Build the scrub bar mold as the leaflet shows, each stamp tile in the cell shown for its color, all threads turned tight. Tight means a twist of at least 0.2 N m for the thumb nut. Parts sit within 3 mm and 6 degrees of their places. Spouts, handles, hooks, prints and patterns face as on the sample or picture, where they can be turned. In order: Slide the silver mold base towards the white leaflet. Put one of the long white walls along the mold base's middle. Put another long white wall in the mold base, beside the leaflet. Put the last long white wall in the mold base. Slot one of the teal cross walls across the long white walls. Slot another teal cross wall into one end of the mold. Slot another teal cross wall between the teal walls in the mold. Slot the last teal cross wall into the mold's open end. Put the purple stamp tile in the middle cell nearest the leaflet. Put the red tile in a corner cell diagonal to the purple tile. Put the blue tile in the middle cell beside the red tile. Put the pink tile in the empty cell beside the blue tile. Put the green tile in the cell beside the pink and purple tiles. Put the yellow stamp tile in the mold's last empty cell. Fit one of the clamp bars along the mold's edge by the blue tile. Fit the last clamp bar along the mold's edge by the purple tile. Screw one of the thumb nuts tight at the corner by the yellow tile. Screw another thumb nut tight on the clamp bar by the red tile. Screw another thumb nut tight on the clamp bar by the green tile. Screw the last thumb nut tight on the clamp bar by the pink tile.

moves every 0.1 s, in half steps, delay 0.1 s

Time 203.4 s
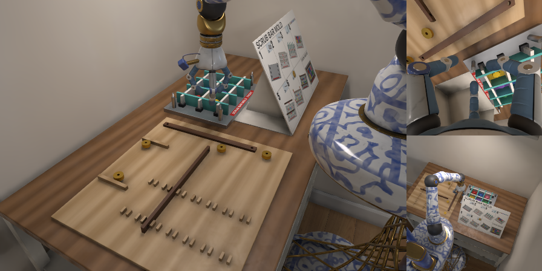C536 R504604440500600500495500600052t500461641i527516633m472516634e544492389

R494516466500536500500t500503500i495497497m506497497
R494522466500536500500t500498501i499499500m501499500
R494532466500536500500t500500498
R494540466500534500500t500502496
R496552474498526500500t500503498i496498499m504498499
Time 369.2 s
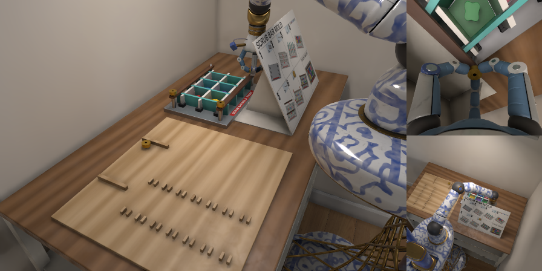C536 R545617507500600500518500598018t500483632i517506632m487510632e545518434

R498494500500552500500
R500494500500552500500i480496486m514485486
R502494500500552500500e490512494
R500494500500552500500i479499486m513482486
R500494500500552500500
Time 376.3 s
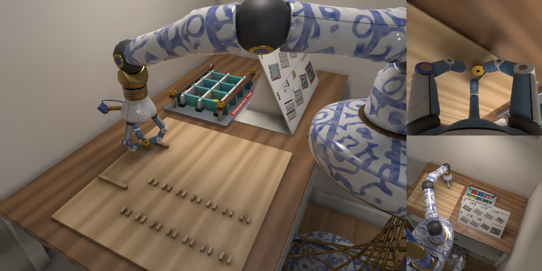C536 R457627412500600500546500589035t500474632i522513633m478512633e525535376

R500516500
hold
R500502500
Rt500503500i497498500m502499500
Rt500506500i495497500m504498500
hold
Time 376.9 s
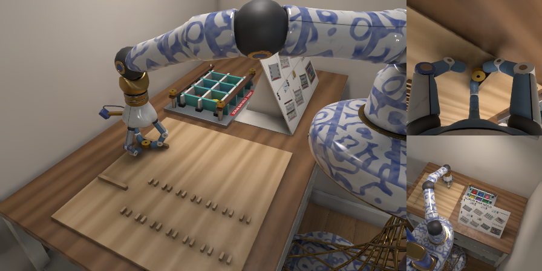C536 R457630412500600500546500589034t500475632i522513633m479512633e524538377

Rt500504500i495497500m504498500
Rt500503500i500500499m500500499
Rt500503500m500501499
Rt500503500
Rt500504500
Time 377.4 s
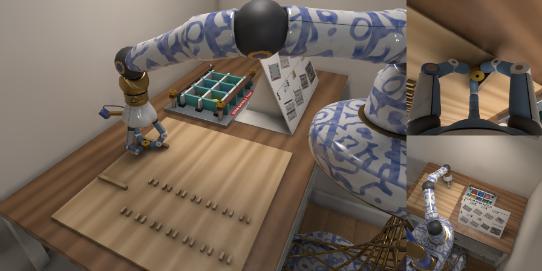C536 R457630412500600500546500589025t500482633i519510633m480511633e524538377

hold
Rt500504500
Rt500503500
Rt500504500
hold
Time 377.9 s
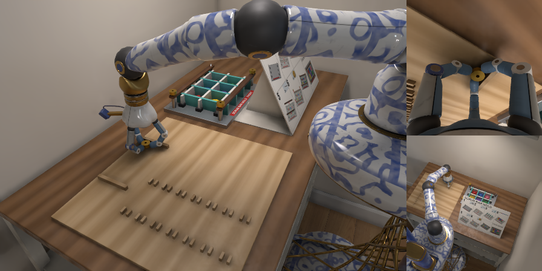C536 R457630412500600500546500589023t500487633i519511633m480512632e524538377

Rt500499500m501499500
Rt500501498i495497498m504497498
Rt500503497i492495496m508495496
Rt500506496i491495495m509495495
hold
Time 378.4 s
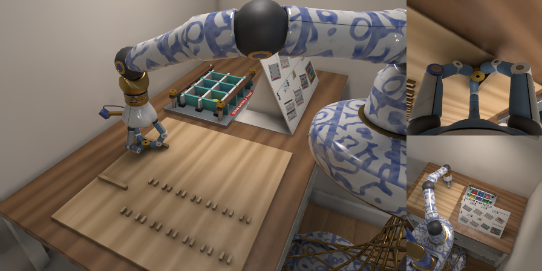C536 R457630412500600500546500589020t500488632i518510632m481510632e524538377

hold
R502482500
R502464500t500504497
R506444499
R510432498e510458483
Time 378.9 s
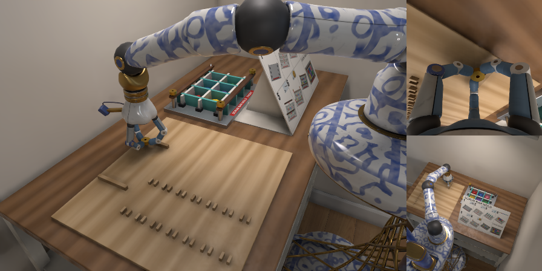C536 R457627412500600500546500589019t500489632i518510632m482510632e525535376

R520442497500500500500
R530464495
R526490496
R516508496
R506510501
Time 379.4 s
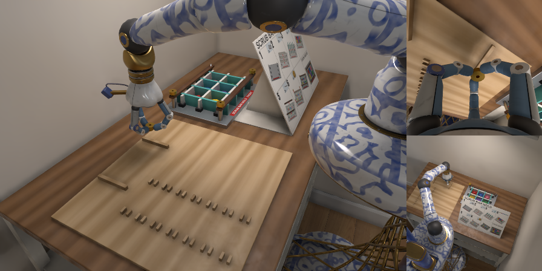C536 R463615411499600500546500589019t500489631i518510632m482510632e528524370

hold
hold
hold
B500497500
B500488500
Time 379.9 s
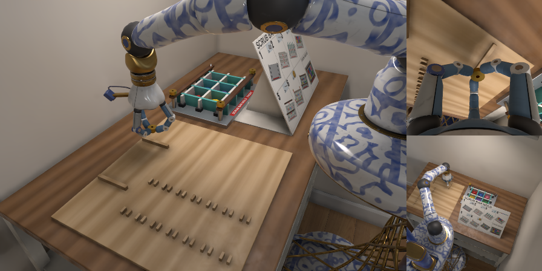C536 R463616411500600500546500589019t500489631i518510632m482510632e528525370

B500476500
B500464500
B500454501
B500448501
B499446500
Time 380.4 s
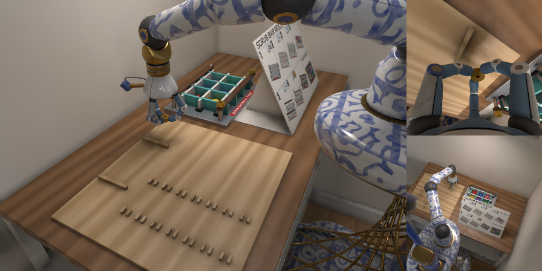C536 R472616427500600500546500589019t500489631i518510632m482510632e535525383

B499447500
B500451500
B500457500
B500467501
B500478501
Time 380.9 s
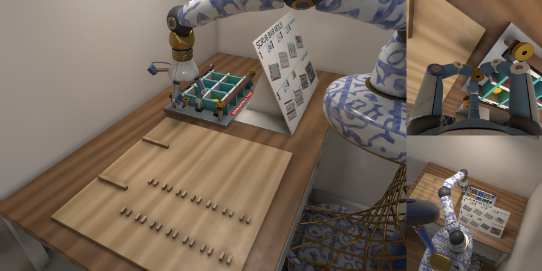C536 R485616451500600500546500589019t500489631i518510632m482510632e549525408

B500491500
hold
hold
hold
Rt500504498i492496495m509497495
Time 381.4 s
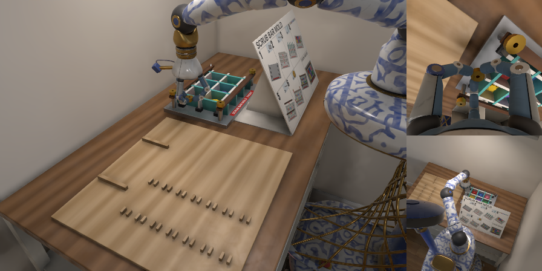C536 R487616453500600500545500589019t500489631i518510632m482510632e552525413

hold
hold
R502486510500498500500
R507472521500494500500
R515468548500486500500
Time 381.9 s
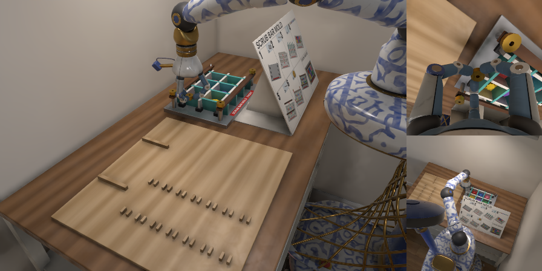C536 R487614455500600500544500590019t500489632i518509632m482511632e552524413

R521472571500478500500
R525480589502472500500
R526488595502472500500
R526492597502472500500e497500556
R527494598502470500500e497506558
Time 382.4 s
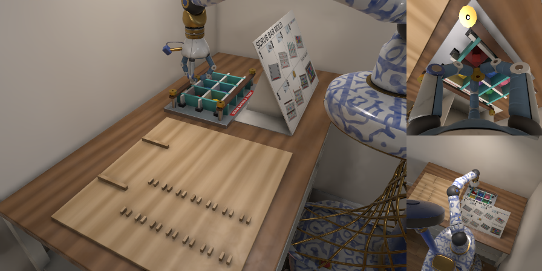C536 R493609477500600501523499597019t500489632i518509632m482511632e552519425

R527498598502470500500
R526500597502470500500
R526498597502470500500
R526498597502472500500
R526500597502472500500
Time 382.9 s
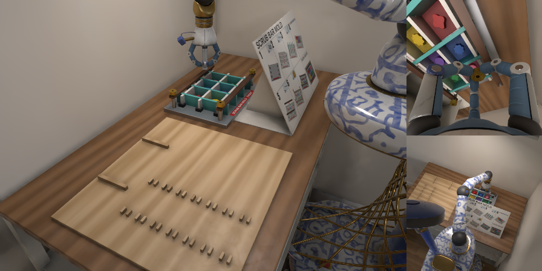C536 R501608504500600501494499600019t500489632i518509632m482511632e553521443

R525500591502472500500
R522504577502476500500m508495495e513524557
R518508560500482502500e508526545
R510514535500490502500e504520528
R504516518502496500500e503514514
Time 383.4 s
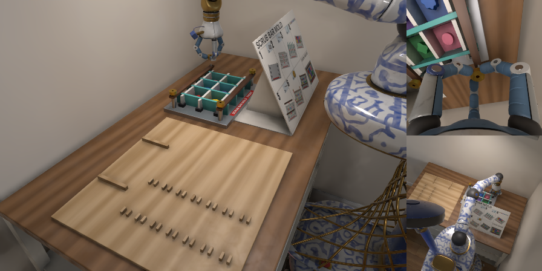C536 R507610525500600502472498596019t500489632i518509632m482510632e556527461

R501508506502498500500
hold
hold
hold
R500502500
R500506500498500500500
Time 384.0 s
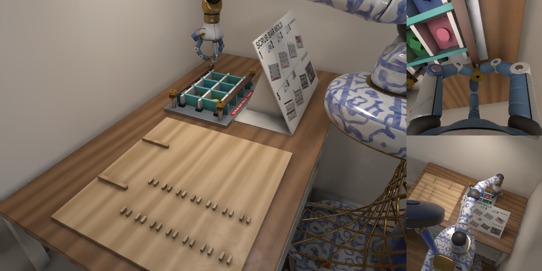C536 R507611526500600503471498596019t500489632i518509632m482510632e556529463

R500510500497500503500
R498512500497500503500
R498510499496500501500
R500510500
R500510500
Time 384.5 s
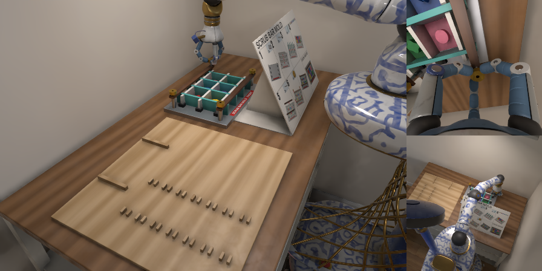C536 R506614526499600500471500596019t500489632i518510632m482510632e557531465

R500508500
R500504500
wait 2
Rt500502499i496498498m504498498
Rt500500501i499500500m501500500
Rt500499500i501500500m499500500
Rt500498500i501501500m499501500
Rt500497500i502501500m498501500
Rt500497500i502501500
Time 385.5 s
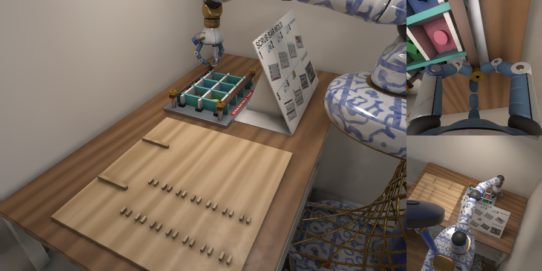C536 R507616526499600500471500596022t500487632i519510632m480510632e557532465

Rt500489500i506504500m494504500
Ri504503500m495504500
Ri502502500m498502500
Ri498499501m501500501
R501500504500492500500m503499501
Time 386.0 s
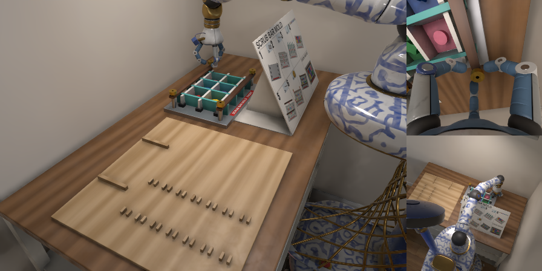C536 R506616526499600500471500596037t500476632i524513632m475514632e557532465

R500500510501478498500
R498498511501466498500t500502500i497499500m504498500
R499498504500456500500t500501500i498499499m502499499
R500500502500438502500t500504499i495497497m504497497
R500500502500416500500t500499500i499499499m501499499
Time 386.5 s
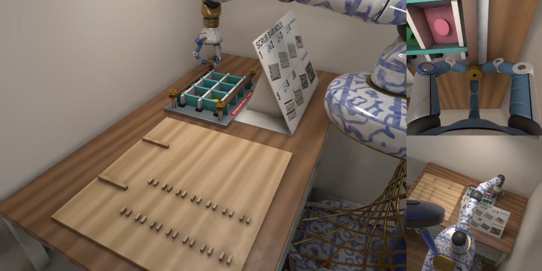C536 R506616528500600500448500586031t500477632i520512633m479512633e558533468

R500500500500402500500t500501499i497498499m503498499
R500500500500398500500t500502499i495497498m505497498e505496503
R500498500502396500500t500504498i494496497m506496497
R500500500502396500500t500500502i503501502m498501502
R502498500500398500500t500498502i504502502
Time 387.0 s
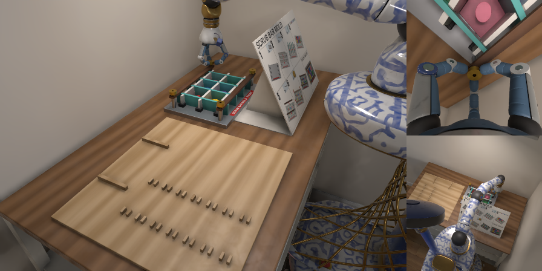C536 R506616528500600500401500511023t500479631i516510631m483509630e559532470

R504498499500398500500i506501502m496503503
R500500500500398500500i503501501m498502501e505496505
R500500500500398500500i501500500m500501500
R500500500500398500500i499500500
R500498500500398500500
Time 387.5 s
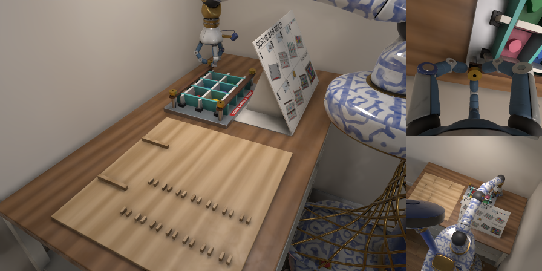C536 R506616528500600500436500423030t500477633i521512633m480512633e561530472

R500500500500396500500
R500500500500396502500e504494501
R500500500500410502500t500506500i495497500m505497500
R500498500502430500500t500511500i491494500m509494500
R502498501502468500500t500502499i498498499m502498499
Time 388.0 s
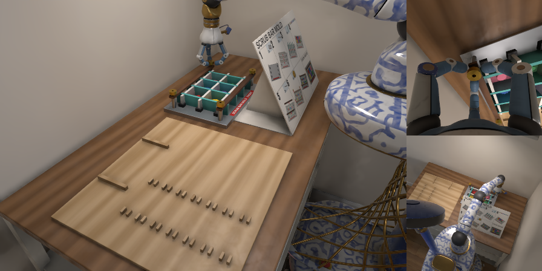C536 R506616528500600500527500404028t500478633i519511633m481511633e562529474

R502500500500514500500t500501497i497498497m504498496
R501502498500554500500t500503495i496497494m507497493
R500500500500582500500i496498496m507497495
R500498500498596500500t500505498i495499498m506495497
R500496500500602500500
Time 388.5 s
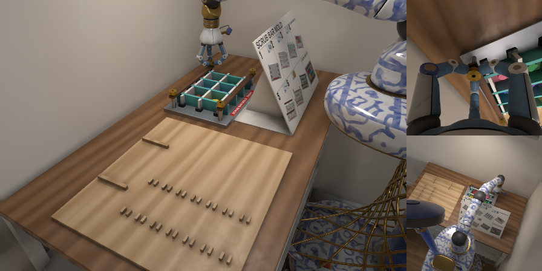C536 R506616528500600500505500400020t500481631i516507631m484510631e562529473

R500496500500602500500i494499498
R500498500500600500500m506494496
R500498500498600500500e491510486
R500498500498600500500
R500498500500600500500i494499497
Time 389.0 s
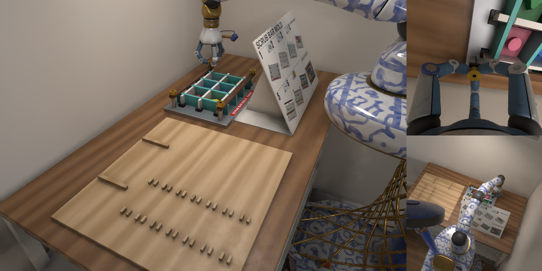C536 R506616528500600500420500440020t500482632i516508632m484511632e560530471

R500498500500600500500
R500498500500600500500
R500498502500600500500
R500498502498602500500
R500498502498602500500
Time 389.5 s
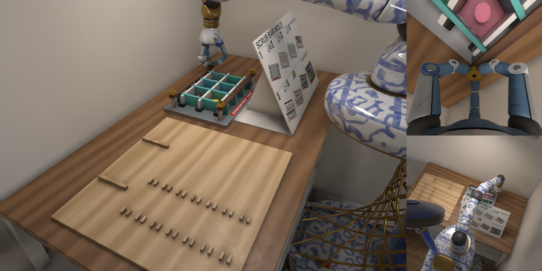C536 R506616528500600500405500532020t500482632i516508632m485510632e558532469

R500498502500600500500i493500497m505493496
R502498500500600500500e492508492
R502498500498600500500
R502498501498602500500
R502498501500602500500
